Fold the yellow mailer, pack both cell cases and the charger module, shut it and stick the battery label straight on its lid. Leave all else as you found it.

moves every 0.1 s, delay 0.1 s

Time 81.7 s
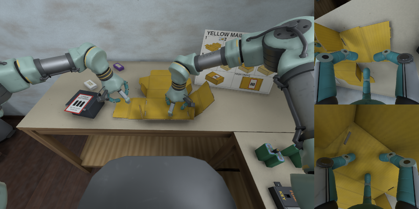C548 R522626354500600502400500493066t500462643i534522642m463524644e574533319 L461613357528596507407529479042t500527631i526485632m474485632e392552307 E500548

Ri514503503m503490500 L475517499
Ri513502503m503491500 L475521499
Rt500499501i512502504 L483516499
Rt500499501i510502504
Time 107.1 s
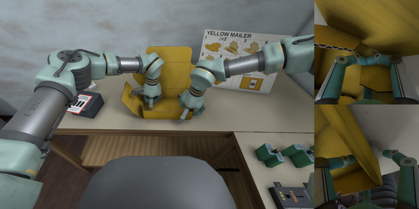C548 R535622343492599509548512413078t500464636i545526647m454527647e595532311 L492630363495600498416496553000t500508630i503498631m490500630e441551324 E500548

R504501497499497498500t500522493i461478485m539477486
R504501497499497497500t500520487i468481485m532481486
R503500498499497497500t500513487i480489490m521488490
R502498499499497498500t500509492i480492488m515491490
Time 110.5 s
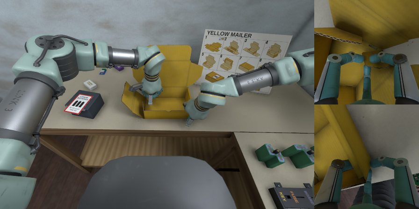C548 R538625340493594533553532421008t500493630i515508630m493508626e602534307 L492617363494599513415488552017t500517633i514492633m485492633e435540322 E500548

L547467498501500492500
L561477498500500490500t500499500i499500500
L566482498500500489500
L567484498500500488500
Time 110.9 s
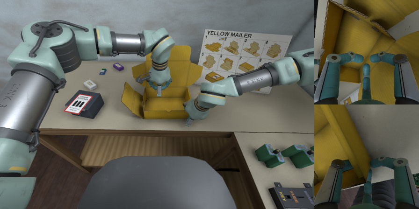C548 R538625340493594533553532421008t500493630i515508630m493508626e602534307 L505604363501599516415493551018t500517633i514492633m486492633e442535322 E500548

L566486498500500488500t500499500
L560495498500500490500
L552505498500500493500
L543516499
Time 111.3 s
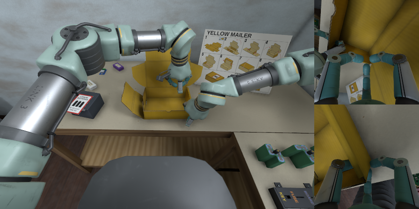C548 R538625340493594533553532421008t500493630i515508630m493508626e601534307 L528600362514598515414504551016t500516633i514492633m486491633e456537321 E500548

L534521499
L521517499501500499500
L510509499
hold
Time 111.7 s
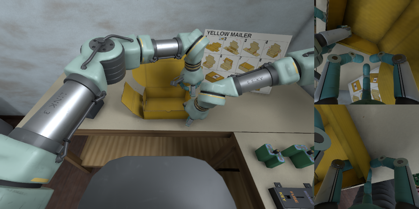C548 R538625340493594533553532421008t500493630i515508630m493508626e601534307 L540606362517597515415507551016t500516633i514492633m486491633e468543320 E500548

hold
hold
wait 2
L497498498
L496498498
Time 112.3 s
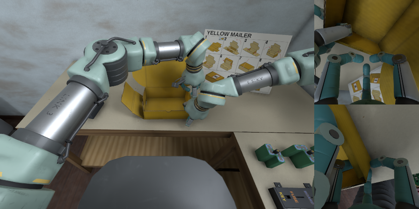C548 R538625340493594533553532421008t500493630i515508630m493508626e601534307 L541606362517597516414507551016t500516633i514492633m486491633e469543320 E500548

hold
hold
hold
L497501506500498500500t500498500i499501500m502501500
L496504513500497500500t500495500i496503500m505503500
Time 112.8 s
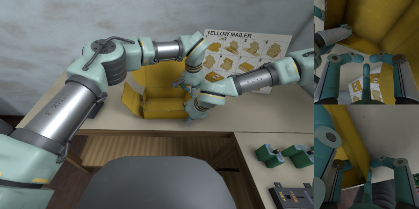C548 R538625340493594533553532421008t500493630i515508630m493508626e601534307 L541606362517597516415507551016t500516633i514492633m486491633e468543320 E500548

L496507512
L498509507t500495500i495503500m505503500
L499509502t500495500i495503500m505503500
L499509500t500495500i495503500m505503500
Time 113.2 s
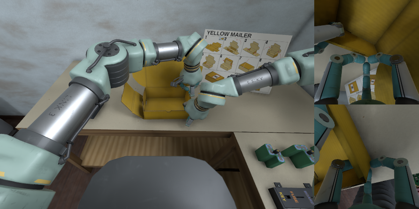C548 R538625340493594533553532421008t500493630i515508630m493508626e601534307 L540608366517597516413507549007t500511633i510494633m490494633e469545320 E500548

L499508499t500495500i495503500m505503500
L499508499t500497498i497502498m504502497
L499511499t500491493i489507490m513507489
L499513499t500485488i481512482m520512480
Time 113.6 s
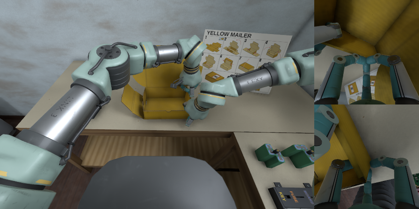C548 R538625340493594533553532421008t500493630i515508630m493508626e601535307 L540610366517597517413507549000t500507633i506495633m493496634e470546320 E500548

Lt500483487i479514479m523513477
hold
hold
L499515499
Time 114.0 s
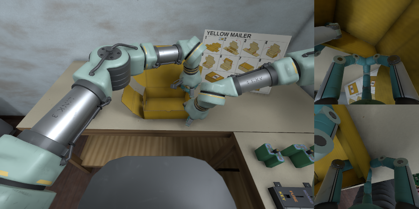C548 R538625340493594533553532421008t500493630i515508630m493508626e601535308 L540611367517597517413507549000t500506631i505496631m494497631e470547321 E500548

L499518499
hold
L498519499m522512479
hold
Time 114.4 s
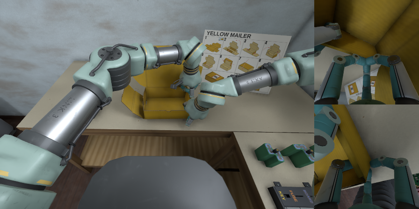C548 R538625341493594534553532421008t500492630i515508630m493508626e602535308 L540611367517597517413507549000t500506631i505496630m494497631e471547321 E500548

hold
L499521499
L499524499
hold
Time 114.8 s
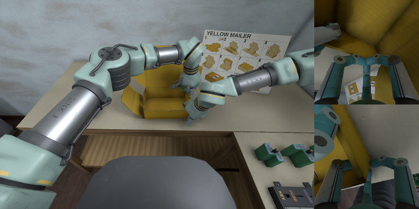C548 R538625341493594533553532421008t500492630i515508630m493508626e602535308 L540611367517597517413507549000t500506631i505496630m494497631e471548321 E500548

Li480513481
Lm522512480
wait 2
L499526499
L499528499
hold
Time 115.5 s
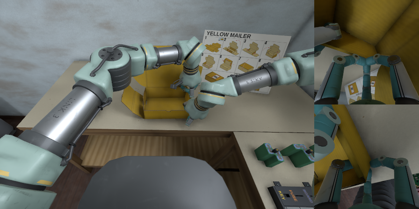C548 R539625341493594533553532421008t500492630i516508630m493508626e602535309 L540611367517597516413507549000t500506630i505496630m494497631e471548321 E500548

hold
R499504499 L499528499
R499505499
R499507499
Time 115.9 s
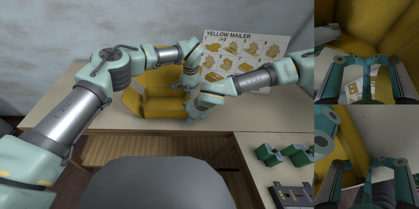C548 R539625341493594534553532421008t500492630i516508630m493508626e602535309 L540611367517597516413507549000t500506630i505496630m494497631e471548322 E500548

R499508499
R499509498
R499510498
hold
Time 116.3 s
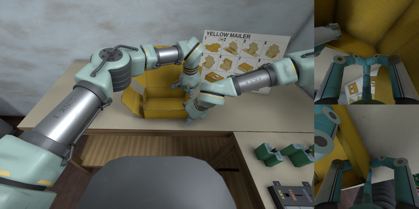C548 R539626342493594534553532421008t500492630i516508629m493508626e602536309 L540611368517597517413507549000t500506630i505496630m494497631e471548322 E500548

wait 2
R499506498t500507495i490495494m504496497 L501513499500499500500t500487492i483512486m519510485
R499502498t500501500i499500500m501500500 L502499500t500503504i499502502m502501501
Rt500499500i501501500m499501500 L503488500t500526512i522489512m480488511
Rt500497500i502501500m498501500 L499477498t500531512i530484513m471482512
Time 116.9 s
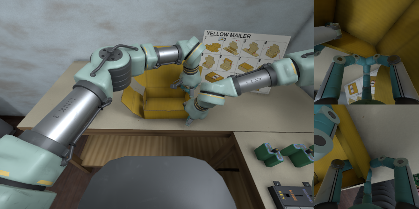C548 R538626341493594534553532421008t500492630i516508629m493508626e602535308 L540611367517597516413507549000t500506631i505496631m494497631e471548321 E500548

Rt500495500i503502500m496502500 L479466493t500533510i532482510
R499497496t500487501i508505501m491504502 L457459486501500500500t500519503i526486504
R500484492t500476502i515509510m482508509 L439459480501503500500t500509501i512494501
R500471489t500478508i517511515m479509517 L432463476501506501500t500502500i502499500
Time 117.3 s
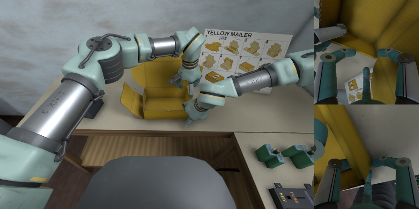C548 R538626339493594533553531421017t500486630i519510629m489510626e601535307 L535602364517597517413507548063t500539643i535479643m467481643e463540320 E500548

R502462486t500481511i512508513m483507513e508474487 L429471473501512501500t500499500i496502500
R502459487500501501500i507505507m488505509e506473486 L429477471502517502500t500499500m499500500
R499460494497509502500i501501500 L428483469503522503500i497502500
R493464503494518504500t500498502i500500499m496502502 L428485467503525503500
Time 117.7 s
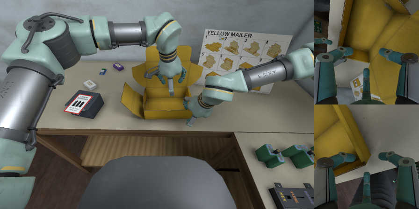C548 R539616336493594533553532421061t500461641i535520644m469519641e604528303 L513592357518597517419505558067t500541643i537478643m465479643e437531321 E500548

R486472515490529506500 L427487466503526503500
R481480525488537507500t500500501 L427488467503526503500
R479485531487542507500t500499500 L427489467504526502500
R478488533487544506500 L429491469506526500500
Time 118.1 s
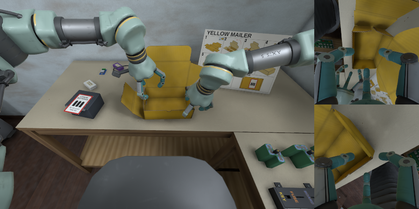C548 R536606339495596526527526407065t500459643i535520643m465520643e601523304 L489587347520597516438500579066t500541644i536479643m465480643e411527313 E500548

R478488533487545505500e461503521 L433498474510524491500
R479491532488544504500 L439506480515522481500e413540437
R482505527490538502500 L445516488519519471500e415559426
R486522521493529501500 L453519494520515467500e426564421
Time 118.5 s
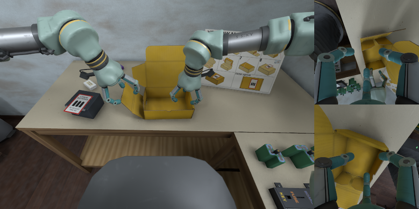C548 R529602350499599512476512404066t500459643i535520643m465520643e589524310 L467586338532593519463494593066t500541644i536480643m465480643e384532297 E500548

R492539512496518501500 L468514498516508474500e453546440
R497548506 L483507499e478525467
R502553501 L496501500504501495500e494507489
R503551500500500500500 Le499503499
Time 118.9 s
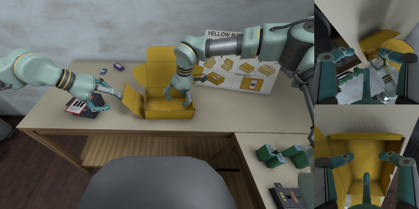C548 R526613356500600505451505413066t500459643i535520643m465520643e583532316 L456591337561574529472486595066t500541644i536480643m465480643e366549276 E500548

R501543499
R499531499
R499519498
hold
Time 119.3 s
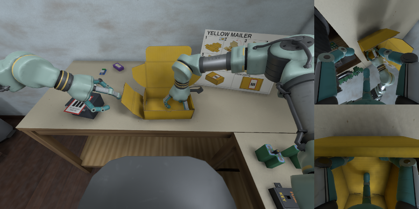C548 R526627356500600505451504413066t500459643i536520642m466520643e580541318 L455591337562573529472486595066t500541644i536480643m465480643e364550275 E500548

Rm498502501
Ri498503504
Ri498504504m498503502
Ri498504505m498503503
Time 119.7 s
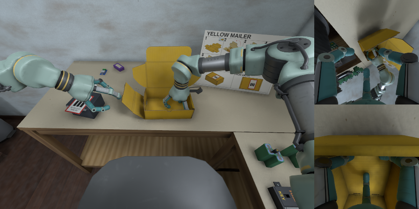C548 R526627357500600504451504413065t500459643i537518640m466519641e580542319 L455592338562573529472486595066t500541644i536480643m465480643e365550277 E500548

Ri497504505m497503503
Ri497504505m497503503
Ri497505505 L503499500
Ri497505505m497504502 L503500501
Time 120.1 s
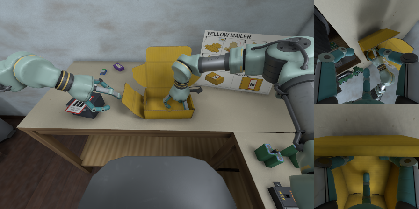C548 R526627357500600504451503413065t500459643i536519641m466519642e580542319 L455592338562573529472486595066t500541644i536480643m465480643e365550277 E500548

hold
Ri497505505m496504502
Ri497506505 L501499500
hold
Ri498506505m496504502
L503508500
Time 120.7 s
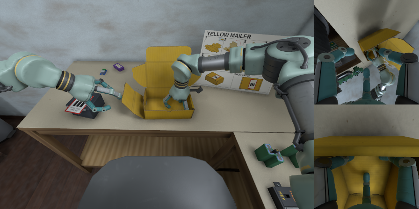C548 R526627357501600503451503413066t500459643i535520643m465520643e580542319 L456592338562573529472486595066t500541644i536480643m465480643e365550277 E500548

L508527499500499500500
L515544499
Ri499507504 L521552499
L526543499501499502500
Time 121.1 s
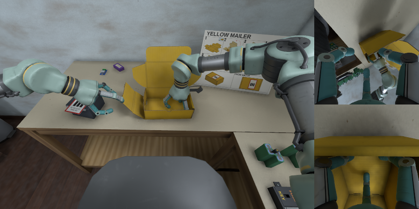C548 R526627357501600503451503413066t500459643i535520643m465520643e579542320 L458599338562573529472486595066t500541644i536480643m465480643e366553279 E500548

Rm496505501 L530524499502500506500e519505529
L532506499503500510500
L532495500504500513500
L532491500504500515500
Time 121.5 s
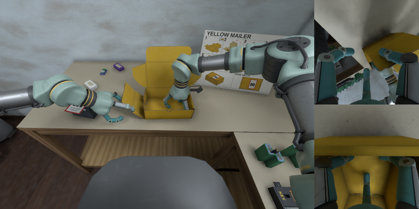C548 R526627357501600503451503413066t500459643i536520643m465521643e580541319 L467609338558576531472483595066t500541644i536480643m465480643e372556287 E500548

Ri499507504 L530489500503498516500
L529489500502497518500
Ri499508504 L527489500501496519500
Rm497502502 L525490501503500518500t500500499e549466535
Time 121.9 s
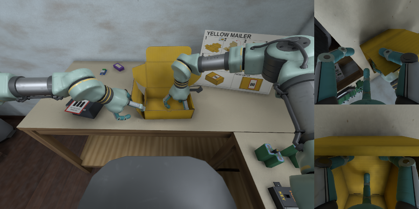C548 R526627357501600503451503413067t500459643i536520643m464522643e579541319 L476607338543583534475475593066t500541644i536480643m465480643e384550301 E500548

L520494504505508517500
L515498506507516515500
Rm498501501 L511500508508521514500
L511501508508523513500
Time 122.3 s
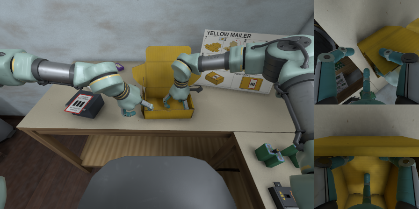C548 R526626357501600503451503413067t500459643i535520643m463522644e579541319 L482604338529588537483467593066t500541643i536480643m465480643e398540310 E500548

L511501509508523513500
Rm498500501 L512504508509523511500
L512510508511525504500
L513516509512527498500t500501501
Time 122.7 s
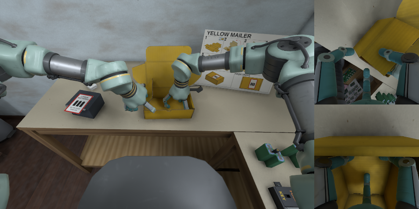C548 R526626357501600503451503413067t500459643i535520643m464522643e579541319 L487605341525589538516457589066t500540642i536480643m465480643e404535313 E500548

Ri500509503 L513521511513528494500e483528496
Rm499499500 L511520511511524494500
L507514507507516496500
Rm499499501
